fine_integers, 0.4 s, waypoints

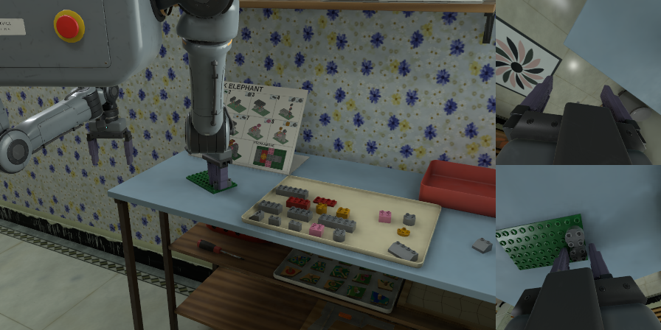R 523 -177 27, 0 0 -100, -72 -69 0, 40. L 446 126 131, 0 0 -100, 0 -100 0, 94. Base. Camera -779 -378 626, 92 7 -38, 8 -100 -1
52260,-17695,2663,28881,-12326,7,3984,44579,12567,13088,-31413,2,0,9400,0,0,0

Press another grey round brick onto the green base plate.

50303,-20226,6921,28950,-12254,17,4384,44553,12566,13055,-31414,2,2,9400,-13,-22,-2
